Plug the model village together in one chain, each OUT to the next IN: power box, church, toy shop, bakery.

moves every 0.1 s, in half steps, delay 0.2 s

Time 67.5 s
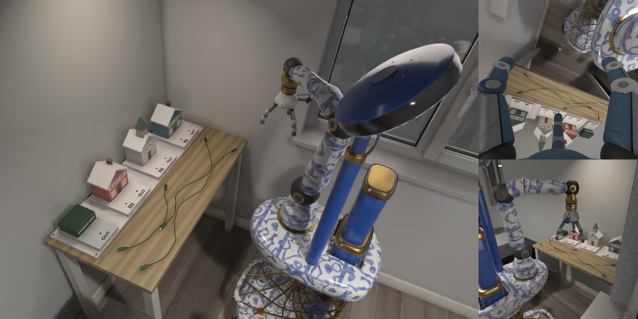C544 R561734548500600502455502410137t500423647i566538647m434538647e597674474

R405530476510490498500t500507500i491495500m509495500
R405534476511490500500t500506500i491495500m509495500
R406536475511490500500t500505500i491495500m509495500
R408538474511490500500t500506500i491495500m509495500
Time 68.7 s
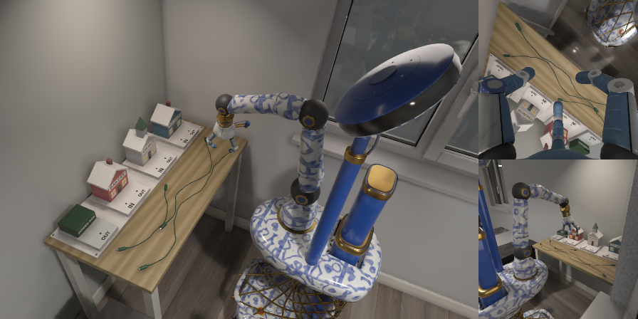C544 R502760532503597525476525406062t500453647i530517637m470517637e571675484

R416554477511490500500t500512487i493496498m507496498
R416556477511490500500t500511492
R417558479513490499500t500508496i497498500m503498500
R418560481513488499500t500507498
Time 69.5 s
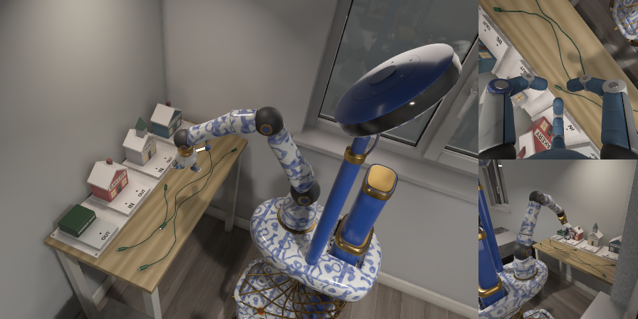C544 R464788522501591541491541409029t500473632i518510631m482510631e536689486

R428574490513488499500t500506498i495497498m505497498
R434574494514488498500t500501500i501501501m499501501
R447570499515488500500t500500501
R463562505513488501500
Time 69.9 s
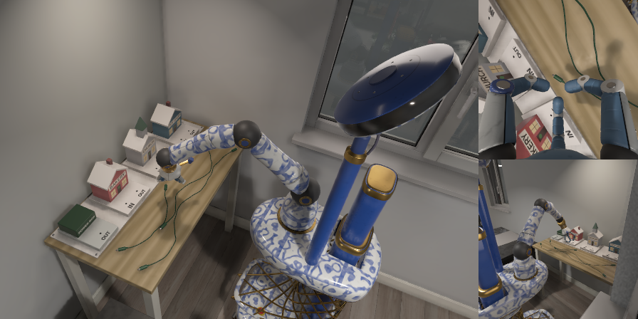C544 R451802520500588548499548412022t500478631i516509631m484509631e520704482

R478548510509490500500
R488534512506494499500
R495520509504496500500
hold
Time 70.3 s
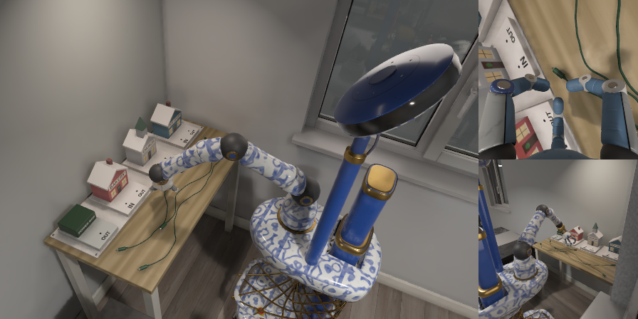C544 R445813521497584554505554416029t500477633i519511632m481511632e513713480

hold
hold
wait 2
R501510506
R501524513500498500500
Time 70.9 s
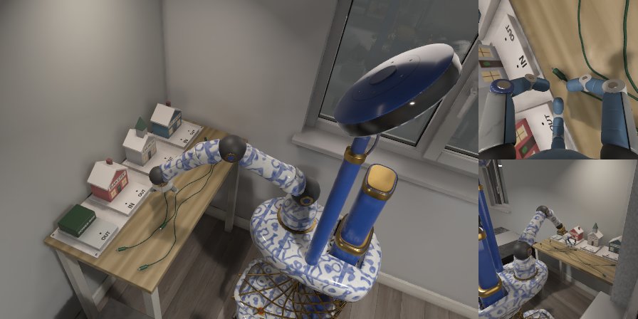C544 R445814521496583555506555417029t500477633i519511632m481511632e513714480

R501536517
R501540517500498500500
R499536513
R501528506500498500500
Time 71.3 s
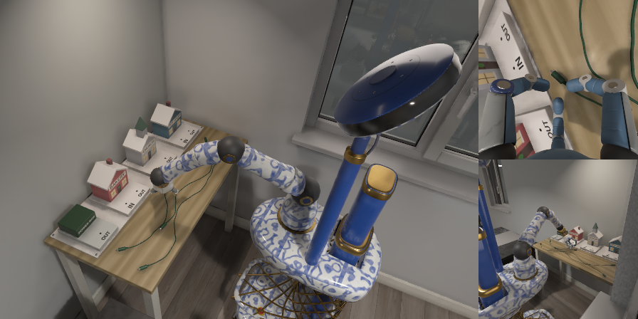C544 R445821525496583555507555417029t500477633i519511632m481511632e511718481

R501518502
R501512502
R498506501
R500502500
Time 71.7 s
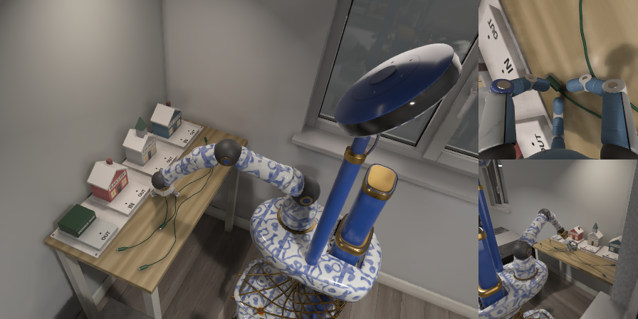C544 R445825526495583555507555417029t500477633i519511632m481511632e509721482

hold
Ri501500500
Rm499501500
R500502500
R500506500
Rm499501501
Ri501502501
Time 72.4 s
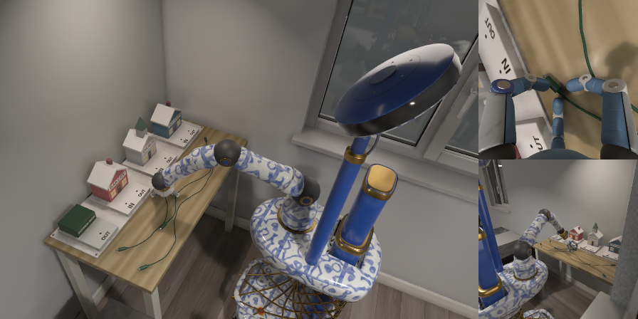C544 R445826526495584555507555417029t500477633i520510632m481510632e509721482

hold
Rm499502502
Rt500503500i498501501m502501501
R497502503t500505500i496499501m504499501
R496502506t500505500
Rt500504500i495498500m504498500
Rt500504500i495498500m504498500
Rt500504500i495498500m505498500
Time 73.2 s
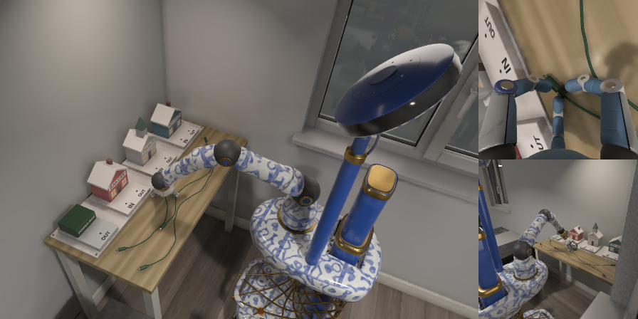C544 R444826526495584555507555417021t500482633i517509633m484509633e509721482

R500504500t500504500i495498500m504498500
Rt500499500i495497500m505498500
R502506499i496497500m504497500
R500508500t500502499i498499498m502499498
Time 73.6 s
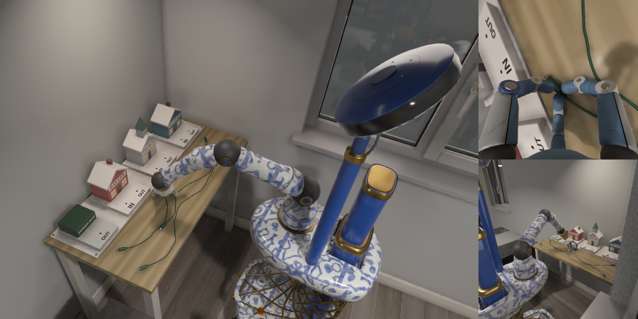C544 R444826526495583555507555417011t500484633i511506633m489507633e509721482

Rt500505498i496498496m504498496
R501508502
hold
R501498502i495498497
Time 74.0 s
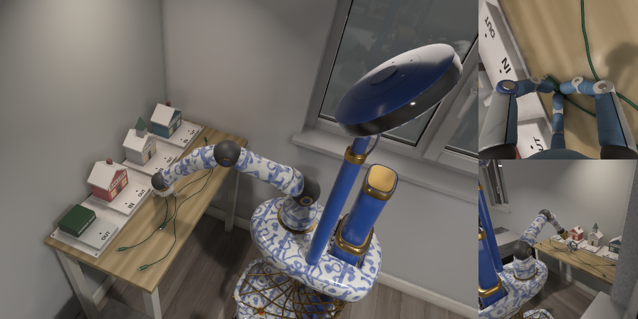C544 R444826526495583555507555417011t500484632i511506633m489506633e509722482

R501486502
R501476502
R502470499t500502499i495498497m505498497
R500464500t500503499i495497497m506497497
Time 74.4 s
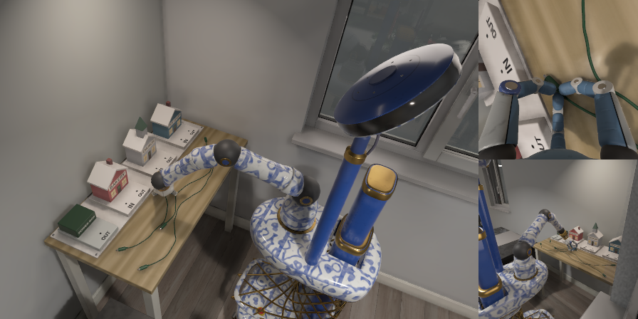C544 R444824526495583555507555417006t500488631i509505632m490505631e510720482

R500464500i494497496m506497496
R500476500t500503499i493497496m507497496
Rt500503499i492497495m508497496
Rt500503499i492497495
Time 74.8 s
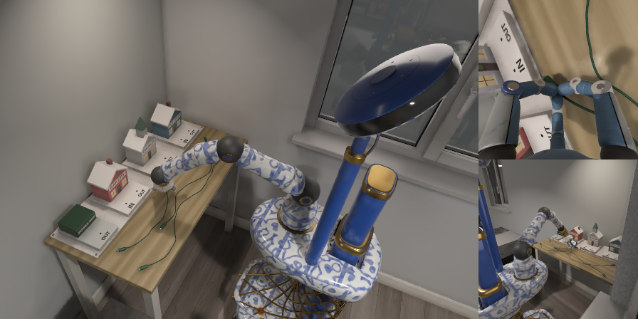C544 R444817526495584555507555417002t500490630i508503631m492503631e512716482

Rt500504499i491496494m509497495
R501498502t500504498i489496493m510496493
R507490506498508505500t500505498i488495492m511495493
R513480510494514511500t500505497i488495491m512495491
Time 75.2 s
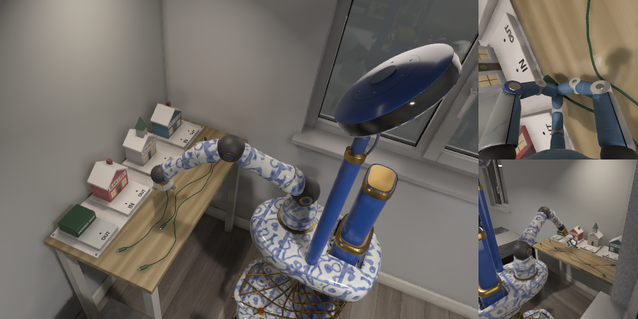C544 R444817526495583555507555417001t500492630i508503632m492503632e512716483

R523474518492520517500t500506497i487494490m513494491
R532472528490526522500t500507496i486494489m514494490
R537472536490528522500
R542474541489528520500
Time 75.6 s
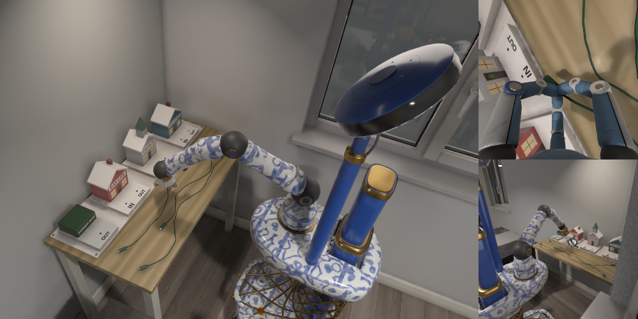C544 R449812530493586551488550414000t500492630i508503633m492503632e517709485

R542478543489528520500t500507495i485493488m514493488
R544480546488528523500
R543482549490528522500
R546484552489528520500
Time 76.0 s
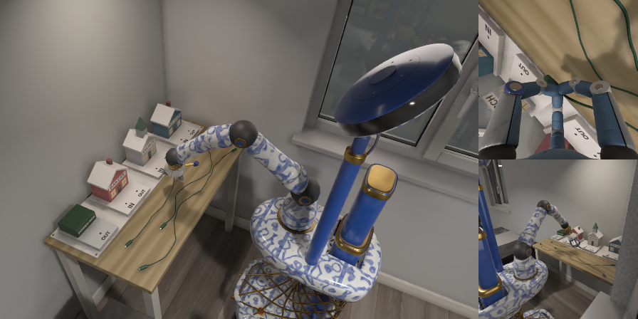C544 R457807538490588547466541415000t500492630i508503633m492503633e524700489

R547486554489526520500
R548486555490528522500
R546488556490528522500
R544488557490528522500
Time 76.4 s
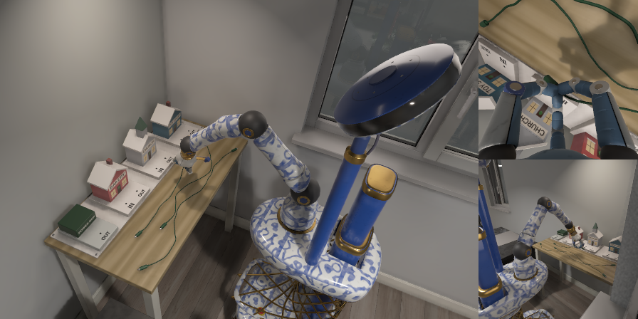C544 R468804551484589542440525424000t500492631i508503633m492503633e532695495

R547490558488528523500
R545490559490526522500
R543492560489526520500
R542492558489528520500
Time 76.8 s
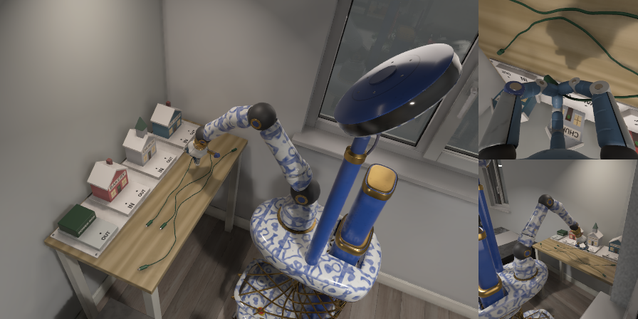C544 R476802562478589539425510435000t500492630i508503633m492503633e540691502

R541492559490528522500
R539492559490528522500
R538494562490528522500
R535494561490526522500
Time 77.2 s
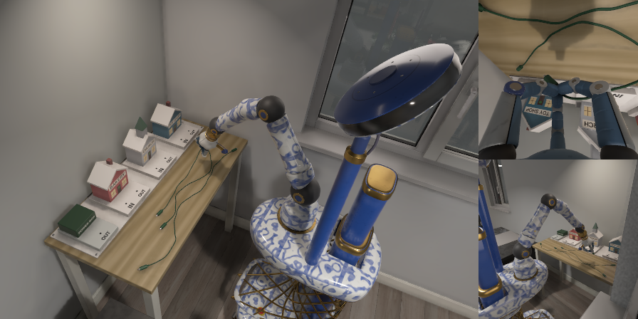C544 R485800575472588537412492452000t500492631i508503633m492503633e548690511

R532494558490526522500
R528494560489528524500
R523496558488528523500
R518496557490526522500
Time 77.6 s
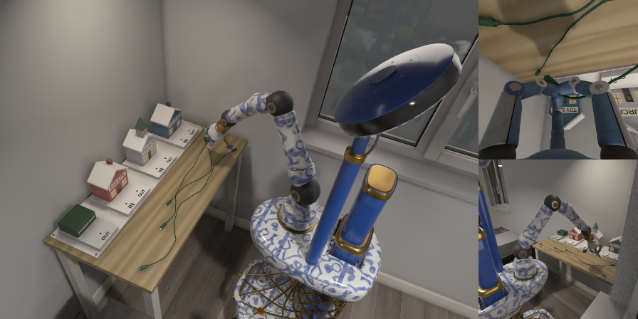C544 R492798590464586537407472476000t500492631i508503633m492503633e557691521

R510496554490526522500
R503494551490528522500
R492494547490528522500
R481494541492528523500
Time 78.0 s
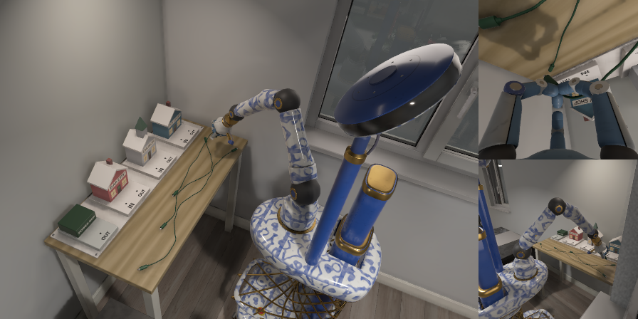C544 R494797601459583538410457495000t500492631i508503633m492503633e563695529

R469496533492528523500
R458494523490526522500
R446494512490526522500
R439494505490528522500
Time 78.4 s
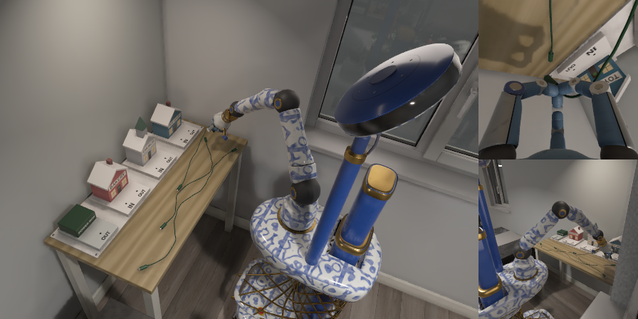C544 R489796609454579541419444517000t500492631i508503633m492503633e560700533

R430494495491528524500
R427494488492528523500
R426494484492528521500
R423492479490528522500
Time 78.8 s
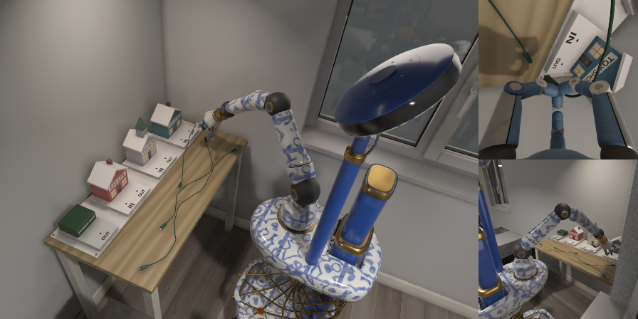C544 R475795609450574545435434538000t500492631i508503633m492503633e550703531

R431494477491524519500
R441494480494520516500
R453494483497516512500
R468498488498510510500
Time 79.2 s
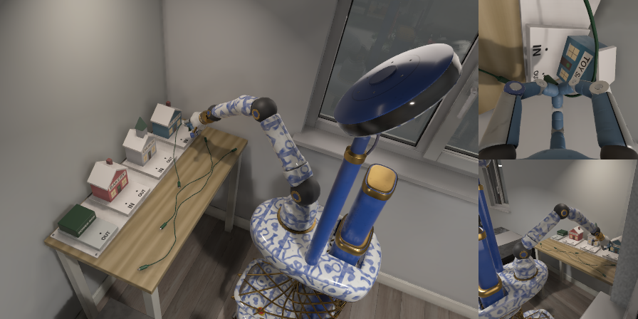C544 R460794605449570549454429554000t500492631i508503633m492503633e538706524

R482498495
hold
R500500500500502500500
R503500501
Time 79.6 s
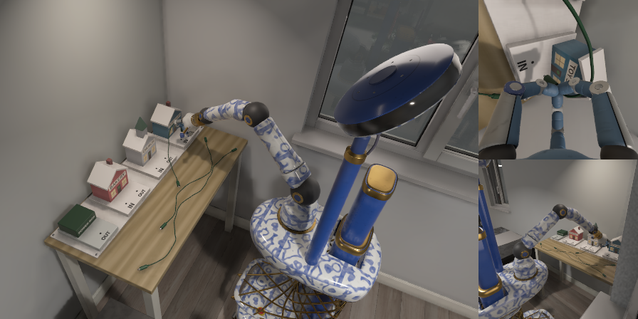C544 R454793603448568551462428558000t500492631i508503633m492503633e534707521

R502500499500500500500
hold
hold
R498502501
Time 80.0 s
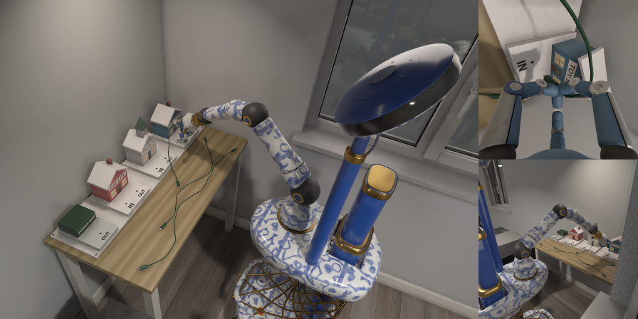C544 R454793603448568552462428558000t500492631i508503633m492503633e534707521

R497514503
R496530506497500499500
R495542509495500498500
R494546511495500498500
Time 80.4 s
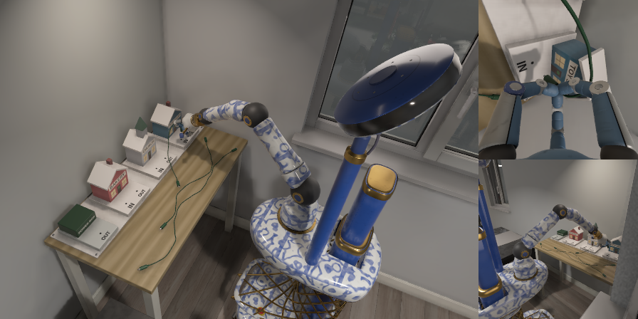C544 R453796604448568551462428558000t500492631i508503633m492503633e533709522

R497542512
R497530512497500499500
R498520510
R499514507498500501500
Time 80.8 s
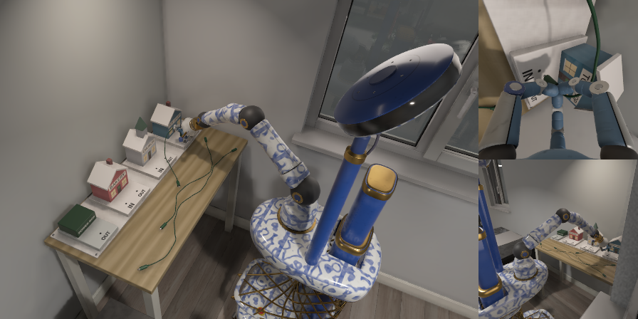C544 R452805606449571549461430561000t500492631i508503633m492503633e531716526

hold
hold
hold
hold
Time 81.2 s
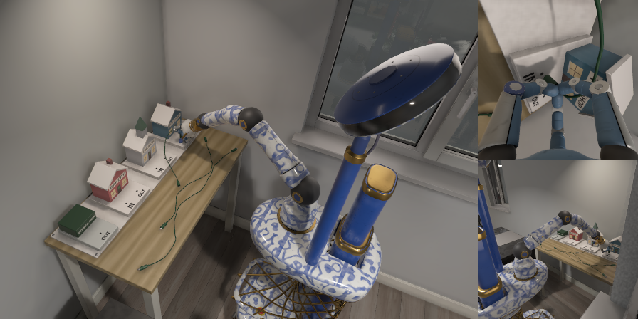C544 R452807608449571548462431561000t500492631i508503633m492503633e531718528

R502504504
R501510506
R499510507
R498508505
R500508504
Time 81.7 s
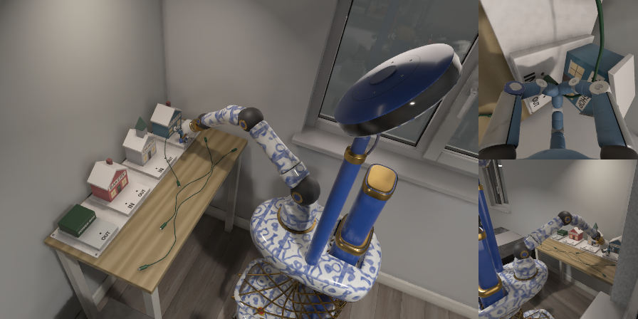C544 R452809608449571548462431561000t500492631i508503633m492503633e531719529

R502510504
R501514502
R501518502
hold
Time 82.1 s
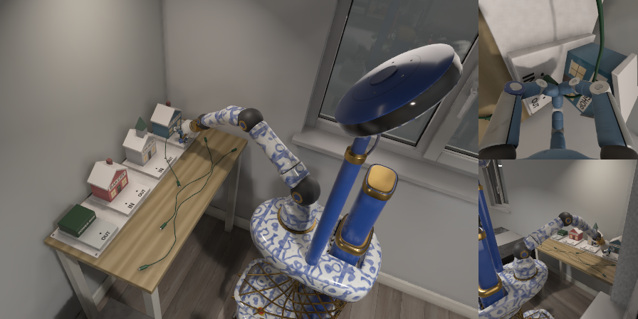C544 R452809609449571549462431561000t500492630i508503633m492503632e531720530

Rt500507496m514493489
hold
hold
R500504500
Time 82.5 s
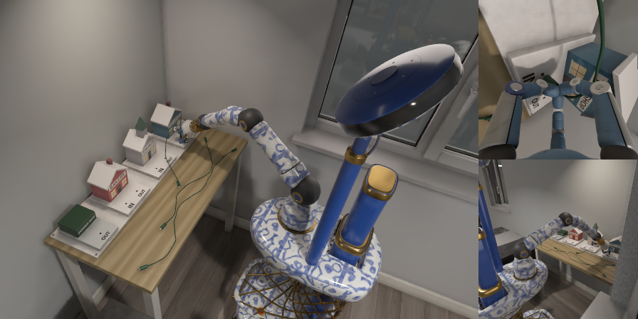C544 R452809609449571549462430561000t500494630i508504633m492504632e531720530

R501490497497500497500
R503464492
R507440486499500498500m515492488
R509440481499500498500
